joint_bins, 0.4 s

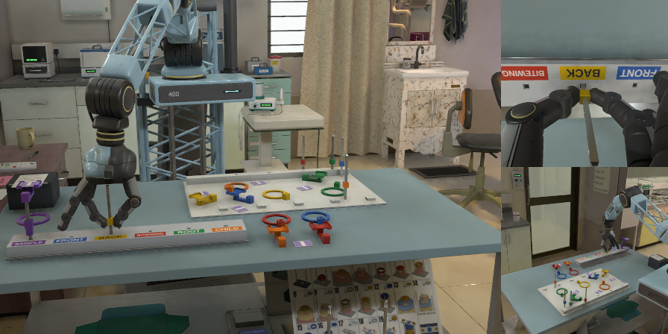R joints 10 62 -19 69 16 51 68, 842 -310 69, -1 -8 -100, -14 -99 8, 7, tips 0 -17 175, 30 99 175, 0 14 177, -30 99 175. Torso joints 604. Base. Camera 2092 -330 524, -93 26 -27, 27 96 -1

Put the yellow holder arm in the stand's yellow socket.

128 131 129 127 129 126 128 0 128 128 128 128 128 128 128 128 128 128 128 128 128 128 128 128
